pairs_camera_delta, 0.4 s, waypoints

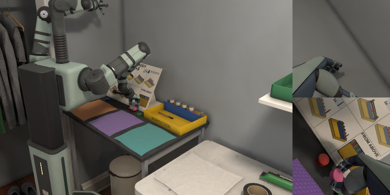R -76 65 1749, 3 92 39, 63 -32 71, 27, tips 13 20 104, 20 59 105, 5 60 105, -8 36 47. L -283 -579 1756, 26 25 93, 19 94 -30, 80, tips 12 7 104, 18 -85 106, 3 -86 105, -11 -86 102. Base. Camera 757, 0 -93 -38

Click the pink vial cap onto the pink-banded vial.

R: position x=+26 y=-47 z=-42 rotation rx=-0.1 ry=+0.0 rz=+0.0 grip=-15 thumb thumb_x=+1 thumb_y=+16 thumb_z=-4 index index_x=-1 index_y=-9 index_z=-2 middle middle_x=+0 middle_y=-7 middle_z=-2 ring ring_x=+0 ring_y=-1 ring_z=+0 | L: position x=+0 y=+0 z=-1 grip=-1 thumb thumb_x=+0 thumb_y=+0 thumb_z=+0 index index_x=+0 index_y=+0 index_z=-1 middle middle_x=+0 middle_y=+0 middle_z=+0 ring ring_x=+0 ring_y=+0 ring_z=+0 | base forward=+0 left=+0 turn_left=+0.0
